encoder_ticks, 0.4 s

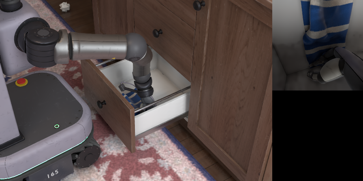R joints 82 22 36 77 -96 -57 39, 399 -219 124, -60 -57 -56, 67 3 -74, 10, tips 13 22 105, 13 53 104, 6 36 63, -9 34 55. Torso joints 223. Camera -325 -1224 1402, 42 62 -66, 82 -58 -2
2982,2297,2453,2924,956,1394,2497,10,13,22,105,13,53,104,6,36,63,-9,34,55,223

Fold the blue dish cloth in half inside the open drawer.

3024,2308,2456,2970,968,1380,2512,13,13,22,104,13,60,106,6,36,63,-9,33,55,223
